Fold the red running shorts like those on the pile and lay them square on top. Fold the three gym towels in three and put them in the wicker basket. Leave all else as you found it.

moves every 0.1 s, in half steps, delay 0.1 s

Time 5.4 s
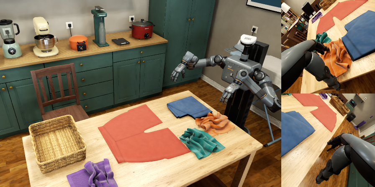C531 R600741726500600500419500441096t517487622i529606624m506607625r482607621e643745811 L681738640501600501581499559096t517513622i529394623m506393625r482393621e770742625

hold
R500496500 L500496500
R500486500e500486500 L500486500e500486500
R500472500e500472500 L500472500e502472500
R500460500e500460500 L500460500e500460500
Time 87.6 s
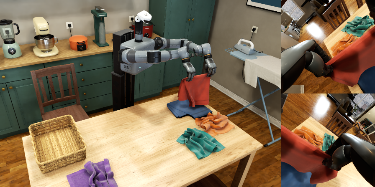C531 R605706659500600500543500410002t517531624i524549624m506550626r487548622e530645618 L647707679500600500458500591001t514469624i524451625m506450626r487451622e610679784

hold
L498498500
hold
hold
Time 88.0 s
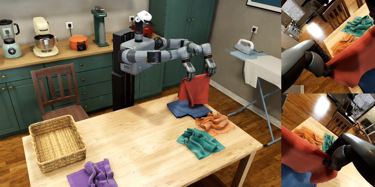C531 R605706659500600500543500410002t517531624i524549624m506550626r487548622e530645618 L647707679500600500458500591001t514469624i524451625m506450626r487451622e610679784

hold
hold
hold
hold
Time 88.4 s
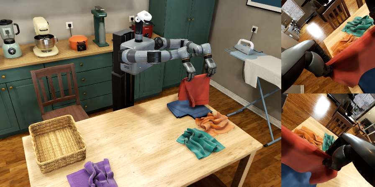C531 R605706659500600500543500410002t516531624i524549624m506550626r487548622e530645618 L647707679500600500458500591001t514469624i524451625m506450626r487451622e610679784

hold
hold
hold
hold
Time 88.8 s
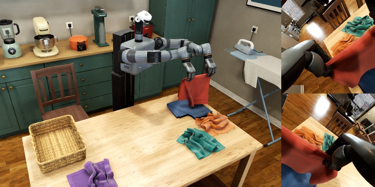C531 R605706659500600500543500410002t516531624i524549624m506550626r487548622e530645618 L647707679500600500458500591001t514469624i524451625m506450626r487451622e610679784

hold
hold
hold
hold
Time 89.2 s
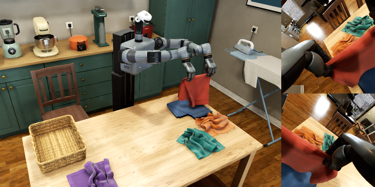C531 R605706659500600500543500410002t516531624i524549624m506550626r487548622e530645618 L647707679500600500458500591001t514469624i524451625m506450626r487451622e610679784

hold
hold
hold
hold
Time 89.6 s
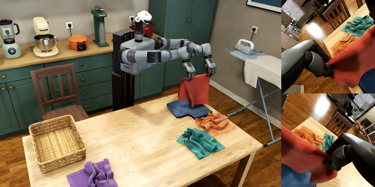C531 R605706659500600500543500410002t516531624i524549624m506550626r487548622e530645618 L647707679500600500458500591001t514469624i524451625m506450626r487451622e610679784

hold
hold
hold
hold
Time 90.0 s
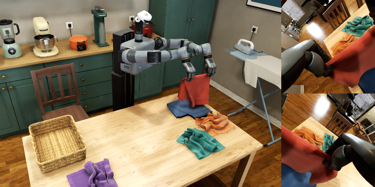C531 R605706659500600500543500410002t516531624i524549624m506550626r487548622e530645618 L647707679500600500458500591001t514469624i524451625m506450626r487451622e610679784

R499498494 L499498494
R497496486 L497496486
R496496474 L496496478
R495496465500498500500 L497494472500498500500
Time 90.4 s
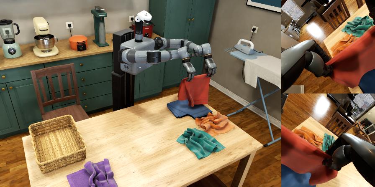C531 R605706658500600500543500410002t516531624i524549624m506550626r487548622e529645618 L647707677500600500458500591001t514469624i524451625m506450626r487451622e610679783

R496496457 L495496463
R496496453500498500500 L496494455500498498500
R499498450500498500500 L498496454500498498500
R501498448500496500500 L500498454500498500500
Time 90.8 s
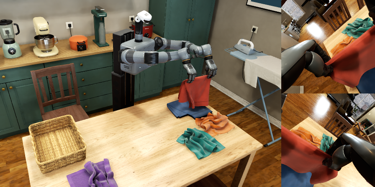C531 R605706649500600500544500410002t517531624i524549624m506550626r487548622e524645613 L646706670500600500457500590001t514469624i524451625m506450626r487451622e613681776

R503498450 L502498454500496500500
R505496450 L506496454
R506498452500498500500 L508498457
R508500453e483498488 L510500457
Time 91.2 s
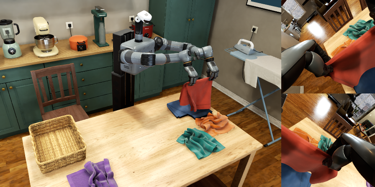C531 R606705639500600500545500411002t517531624i524549624m506550626r487548622e519646609 L647706659500600501455499589001t514469624i524451625m506450626r487451622e615682765

R510500453e485498491 L512502457498498500500
R512502453e487502491 L512502457
R512506453500498500500e489506491 L514504457500498498500
R514506453 L516506457
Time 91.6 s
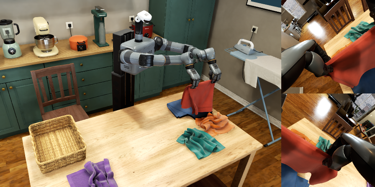C531 R608706629500600500546500411002t517531624i524549624m506550626r487548622e517646607 L649707650499600500454500589001t514469624i524451625m506450626r487451622e616683756

R512508457 L515508463
R511508465 L513508469
R508504475 L512506479
R505502484 L509502487
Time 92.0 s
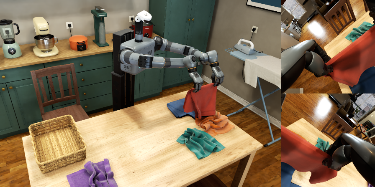C531 R611708620500600500547501411002t517531624i524549624m506550626r487548622e515648606 L652709641500600501454499589001t514469624i524451625m506450626r487451622e616683747

R503500492 L505500494
L502500500
hold
hold
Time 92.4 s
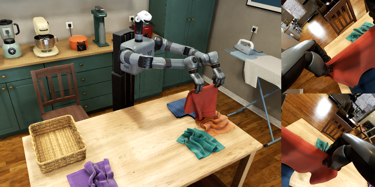C531 R612708617500600500546500411002t517531624i524549624m506550626r487548622e516649606 L653709639500600500453500589001t514469624i524451625m506450626r487451622e616683744

hold
R498500502500498500500
hold
hold
